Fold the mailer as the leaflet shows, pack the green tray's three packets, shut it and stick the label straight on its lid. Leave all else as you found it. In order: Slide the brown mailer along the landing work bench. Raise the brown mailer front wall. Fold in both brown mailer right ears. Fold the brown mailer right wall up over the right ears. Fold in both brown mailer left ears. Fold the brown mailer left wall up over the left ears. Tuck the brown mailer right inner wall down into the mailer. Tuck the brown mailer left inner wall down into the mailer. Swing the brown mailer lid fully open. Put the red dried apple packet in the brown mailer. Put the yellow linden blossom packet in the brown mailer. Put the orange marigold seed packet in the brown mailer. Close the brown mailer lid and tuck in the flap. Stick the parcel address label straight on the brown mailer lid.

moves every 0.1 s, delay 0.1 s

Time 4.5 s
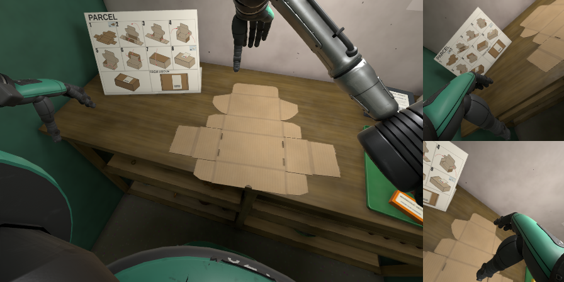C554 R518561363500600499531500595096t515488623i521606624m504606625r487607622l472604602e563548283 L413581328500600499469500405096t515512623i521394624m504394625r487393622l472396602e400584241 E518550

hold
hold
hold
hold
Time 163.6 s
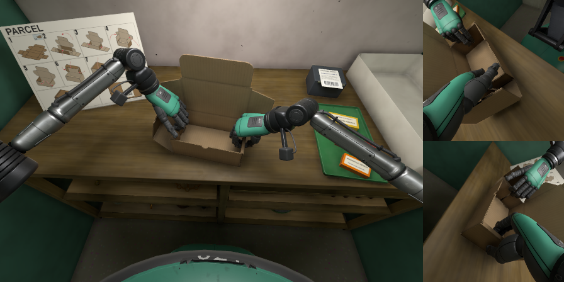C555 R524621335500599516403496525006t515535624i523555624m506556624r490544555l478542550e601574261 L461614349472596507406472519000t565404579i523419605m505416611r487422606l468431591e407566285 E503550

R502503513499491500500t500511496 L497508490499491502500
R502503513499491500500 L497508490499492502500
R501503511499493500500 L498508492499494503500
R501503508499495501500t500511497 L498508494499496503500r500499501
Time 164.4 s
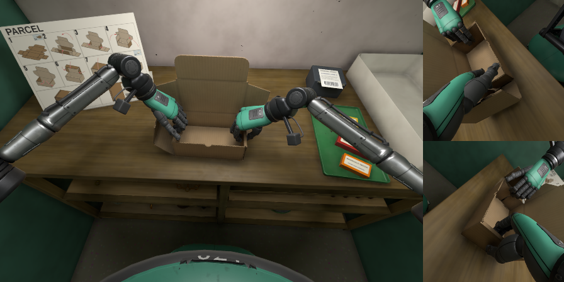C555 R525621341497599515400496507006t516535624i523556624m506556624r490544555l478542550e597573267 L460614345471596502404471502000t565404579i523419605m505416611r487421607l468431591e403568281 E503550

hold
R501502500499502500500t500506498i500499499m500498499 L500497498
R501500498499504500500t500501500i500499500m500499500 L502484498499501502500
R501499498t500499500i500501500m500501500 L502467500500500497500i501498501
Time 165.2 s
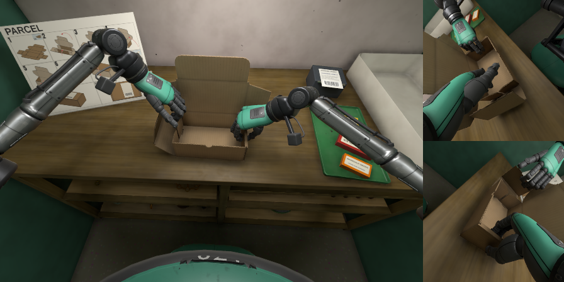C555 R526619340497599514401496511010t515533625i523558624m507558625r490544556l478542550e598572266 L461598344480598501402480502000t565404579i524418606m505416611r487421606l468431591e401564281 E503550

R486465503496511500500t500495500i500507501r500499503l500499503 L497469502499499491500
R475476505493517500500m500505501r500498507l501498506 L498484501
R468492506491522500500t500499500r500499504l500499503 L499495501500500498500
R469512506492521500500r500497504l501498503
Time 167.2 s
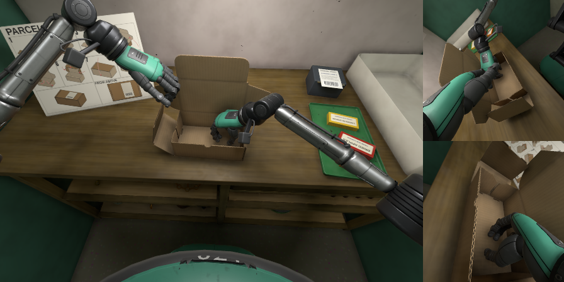C555 R510628344500600500412500548024t515527625i524567625m507566625r490540566l479539559e587577272 L460584345493600500400493501000t565404579i523419605m505416611r487421605l468431591e398561282 E503550

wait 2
Lt502503502i500499502
Ri500499500 Lt510518512i500495511m500497503r500505499l500501500
Rt498501500 Lt508548531i500485518m501490509r501519492l501507497
Lt483576541i500481516m501483512r502532477l506522487
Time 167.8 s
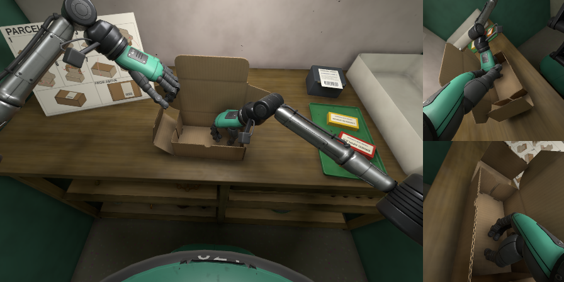C555 R510628344500600500412500548024t515527624i524566625m507566625r490540566l479539559e587577272 L460584345493600500400493501000t571414586i523415613m505414613r487424605l468432591e399561282 E503550

Lt446584533i501483507m501483510r503531467l509527477
Rt498502500 Lt448562515i500494502m501491505r502518472l513520476
Lt463533501m501495502r501507483l507507484
Lt486515497i500499500l502502491
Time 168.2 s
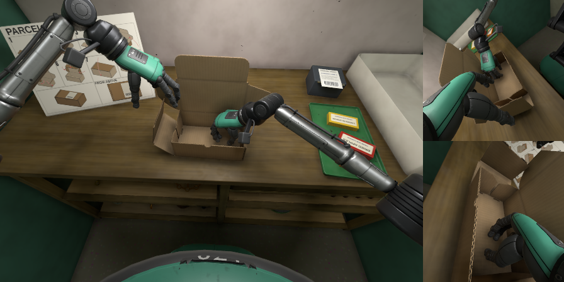C555 R510628344500600500412500548024t515527624i524566625m507566625r490540566l479539559e587577272 L460584345493600500400493501086t531497626i524395625m506396625r489458573l477459570e399561282 E503550

Lt493507498m500498500r500501497l500500497
Lt497498500i500502500m500503500l501500497
L496503502500500498500t498490501i500508501m500509500
L492506503500500496500t499487501i500513500m500512500
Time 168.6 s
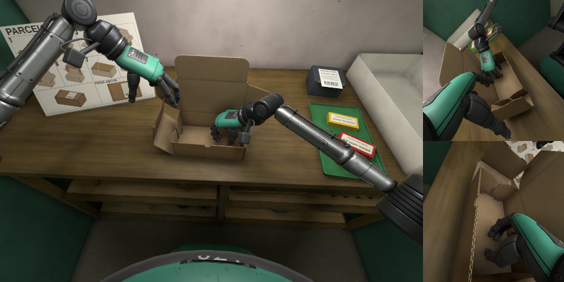C555 R510628344500600500412500548024t515527624i524566625m507566625r490540566l479539559e587577272 L460584345493600500400493501096t516511623i524396625m507395625r490460566l478461561e399561282 E503550

L487509503499501493500t500489500i500512500m500512500
L484511503499501491500t500493500i500511500m500512500
L483511503500501490500i500512500m500512500
L484510503500500490500t500498498i500512500m500512500
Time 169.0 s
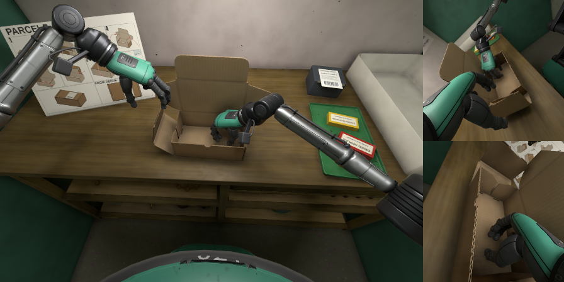C555 R510628344500600500412500548024t515527624i524566625m507566625r490540566l479539559e587577272 L456587346502600500400502502071t515496626i523411625m506410625r490460566l479461560e396562279 E503550

L485510503500500489500t500492500i500512500m500512500
L485510503499500489500t500489500i500510500m500512500
L487513503499500490500t500488500i500505500m500505500
Rt498502500 L490515503499500490500t500490500i500503500m500504500
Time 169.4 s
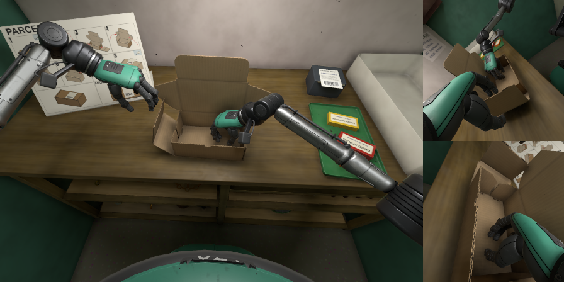C555 R510628344500600500412500548024t515527624i524566625m507566625r490540566l479539559e587577272 L449591346519598500402519502045t515488625i523428625m506427625r490460566l479461560e394564274 E503550

L491517503500500490500t500499500i500502500
L492518502500500490500t501489498i499508498m500509498r500500498l500500498
L493519502499500490500t500497500i500501500m500501500r501500500l500500499
L494521502499500490500i501500500m500501500
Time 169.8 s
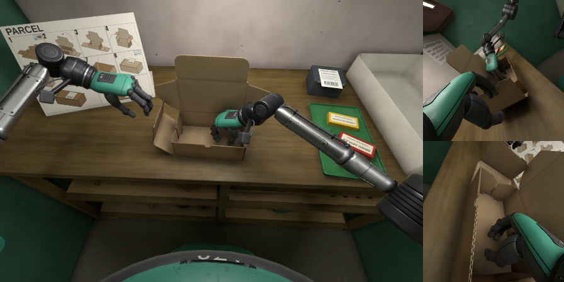C555 R510628344500600500412500548024t515527624i524566625m507566625r490540566l479539559e587577272 L446598347533594500406533502030t516478624i523433624m506433624r490460565l479461559e394568271 E503550

L494521503500500490500t499500501i501496501m500497501r500500501l500500501
L495522502500500491500
L496518502500500492500
L497515502499500494500m500499500
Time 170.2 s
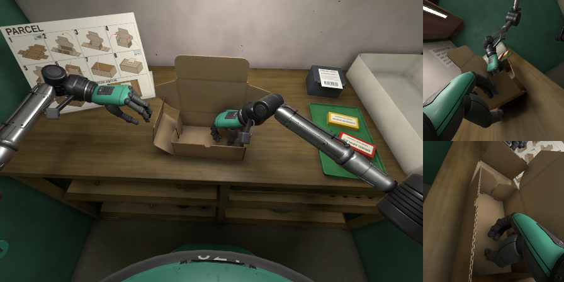C555 R510628344500600500412500548024t515527624i524566625m507566625r490540566l479539559e587577272 L445605347545589499411545502032t515477625i524430625m506430625r490460566l478461559e397572270 E503550

L498509502499500496500
hold
L500501501
hold
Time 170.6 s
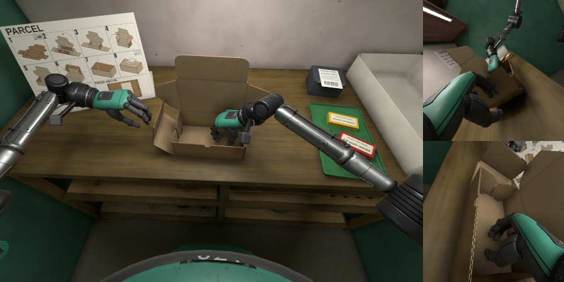C555 R510628344500600500412500548024t515527624i524566625m507566625r490540566l479539559e587577272 L444608347551586499414551502032t515477625i524430625m507430625r490460566l478461560e399574270 E503550

hold
Rt498503500 L506502502
L513502501500501499500
L521501499500501497500
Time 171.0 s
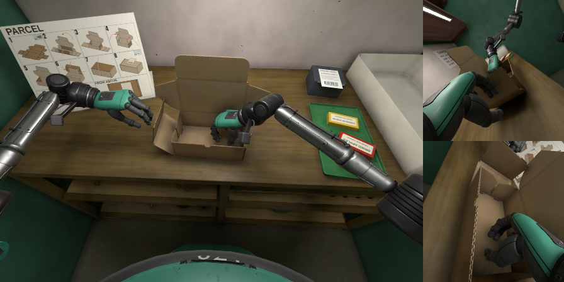C555 R510628344500600500412500548024t515527624i524566625m507566625r490540566l479539559e587577272 L446609347551586499414551502032t515477625i524430625m507430625r490460566l478461560e399574270 E503550

L526500499500500496500
L529499499500500496500
L530499499500500495500e506506498
L530501499499500495500
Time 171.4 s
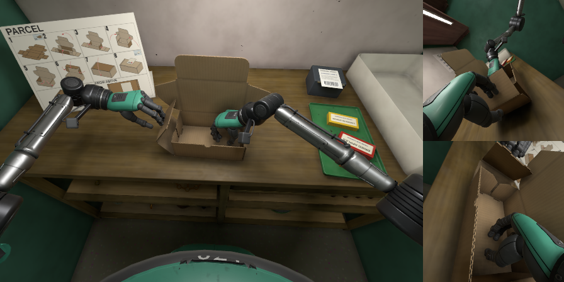C555 R510628344500600500412500548024t515527625i524566625m507566625r490540566l479539559e587577272 L455608346554584499416554502032t515477625i524430625m507430625r490460566l478461560e402577269 E503550

L529504499499500495500
L529509499
L526513500
L518514501502501509500
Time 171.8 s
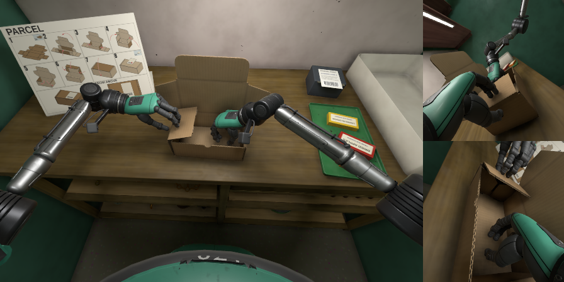C555 R510628344500600500412500548024t515527625i524566625m507566625r490540566l479539559e587577272 L468610345559580498420560502032t515477625i524429625m507429625r490460566l478461560e405580269 E503550

L510513503504502520500
L505512502507502521500
L503511501509500516500
L502508500507500508500i500501500
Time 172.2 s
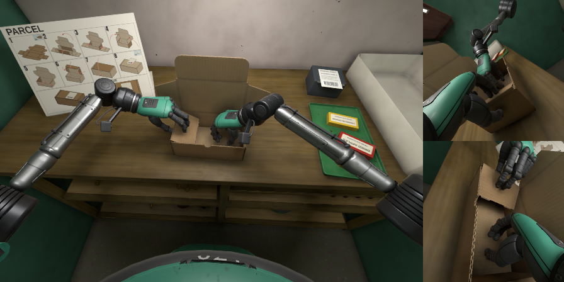C555 R510628344500600500412500548024t515527625i524566625m507566625r490540566l479539559e587577272 L472615345540592503409540508033t515477625i524429625m507429625r490460566l478461560e405579271 E503550

Rt498502499 L500504501503500503500
hold
hold
Rt498502500i500501500
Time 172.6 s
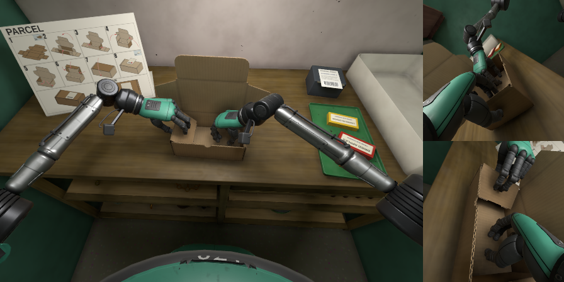C555 R510628344500600500412500548024t515527624i524566625m507566625r490540566l479539559e587577272 L472616345536593508407535509033t515477625i524429625m507429625r490460566l478461560e404579270 E503550

L500503501501500500500t500494500m500504500
L500506500502500500500m500505500
L500507500503500500500t500497500m500499500
L500506501t501493498i499504499m500502499r500500499l501500499
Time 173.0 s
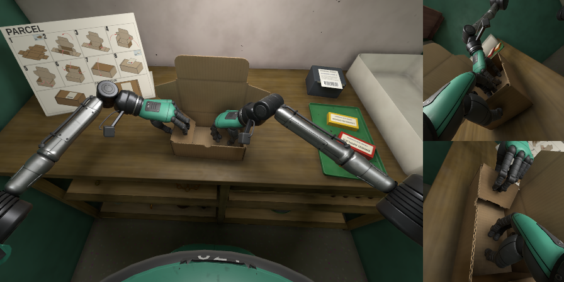C555 R510628344500600500412500548024t515527624i524566625m507566625r490540566l479539559e587577272 L472617344536593510407535510028t514474625i524430625m506432625r490460566l478461560e404579269 E503550

L500505501t502485495i499508498m500506497r500500497l501500497
L500505502500500501500t503478492i499511497m499511496
L501504502500500502500r500500497l501500497
Rt499503501i499501501 L501503501500500502500i499507498m499507498r500500497l501500498
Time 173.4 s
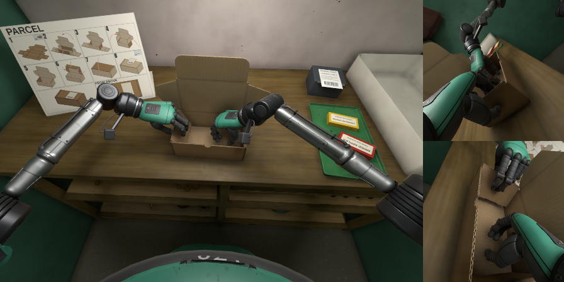C555 R510628344500600500412500548024t515527624i524566625m507566625r490540566l479539559e587577272 L471619345534593511406533510017t514467623i523435624m506435623r490460563l479461557e404579268 E503550

L501502501500500502500t503484495m500507498l501499498
L500503501r500500497l500500498
Ri501500500 L499504502i499508498m500508497l500500498
L499505502t503484495r500499497l500500498
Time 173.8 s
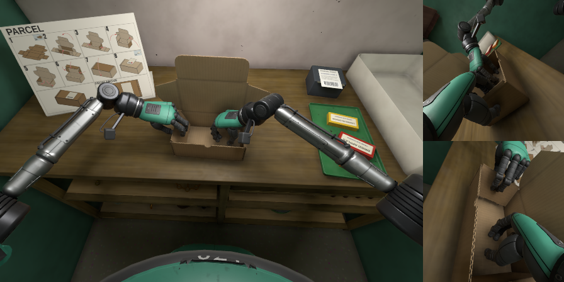C555 R510628344500600500412500548024t515528625i523567626m507566625r490540566l479539559e587577272 L471619345532594512406531510016t514466622i523435624m506436624r490460560l479460554e403579268 E503550

L500506502
Rt499502499 L501509501
L502511501t503486496i499509498m500509497r500499498l500499499
L503513501499499502500
